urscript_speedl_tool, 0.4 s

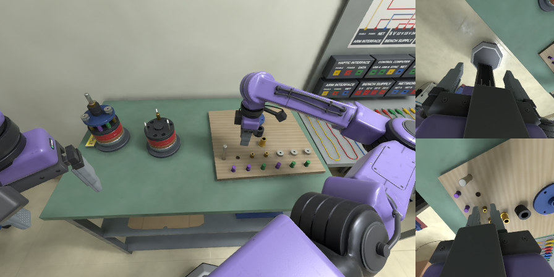R 131 483 424, -1 100 0, 13 0 99, 26. L -239 285 120, 0 100 0, 82 0 57, 94. Base. Head -34 49. Camera 592, 0 75 66, 100 0 0

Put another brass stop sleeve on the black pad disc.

speedl(in_tool([-0.069, -0.012, 0.067, -0.01, 0.00, 0.02]), a=5) # right
rq_move(185) # right
speedl(in_tool([0.000, 0.000, 0.000, 0.00, 0.00, 0.00]), a=5) # left
rq_move(0) # left
set_base([0.000, 0.000, 0.000])
set_head([0.00, 0.00])
